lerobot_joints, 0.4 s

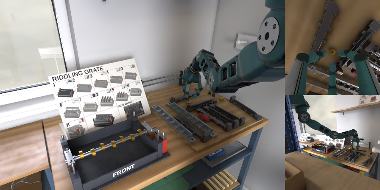R joints 13 48 49 23 -64 144, 675 -94 60, 0 0 -100, -94 -34 0, 38, tips 0 -28 152, 24 14 153, -24 14 153. Torso joints 660. Base. Camera -205 324 562, 87 -15 -46, -18 -98 -1
{"j1.pos": 12.6, "j2.pos": 48.3, "j3.pos": 49.0, "j4.pos": 22.7, "j5.pos": -63.9, "j6.pos": 143.5, "grip.pos": 26, "thumb_x.pos": 0.0, "thumb_y.pos": -27.7, "thumb_z.pos": 152.2, "index_x.pos": 23.7, "index_y.pos": 13.7, "index_z.pos": 152.6, "middle_x.pos": -23.9, "middle_y.pos": 13.8, "middle_z.pos": 152.7, "t1.pos": 659.7, "forward.pos": 0.0, "left.pos": 0.0, "turn_left.pos": 0.0}

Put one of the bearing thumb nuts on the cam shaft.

{"j1.pos": 12.5, "j2.pos": 48.8, "j3.pos": 41.7, "j4.pos": 24.4, "j5.pos": -57.7, "j6.pos": 140.1, "grip.pos": 26, "thumb_x.pos": 0.0, "thumb_y.pos": -28.0, "thumb_z.pos": 152.2, "index_x.pos": 23.8, "index_y.pos": 14.0, "index_z.pos": 152.7, "middle_x.pos": -24.1, "middle_y.pos": 14.2, "middle_z.pos": 152.8, "t1.pos": 659.7, "forward.pos": 0.0, "left.pos": 0.0, "turn_left.pos": 0.0}
